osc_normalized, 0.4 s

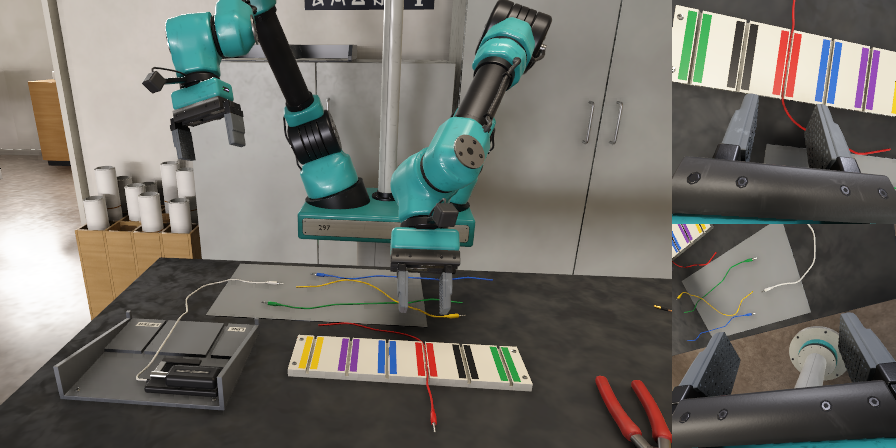R 606 -292 232, 36 22 -91, -16 -94 -29, 94. L 794 74 57, 66 2 -75, 3 -100 0, 46. Camera 1425 28 395, -93 -12 -34, -13 99 0

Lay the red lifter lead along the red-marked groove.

[0.000, 0.000, 0.000, 0.000, 0.000, 0.000, -1.00, 0.236, 0.009, -0.002, -0.009, -0.039, 0.000, 0.62]
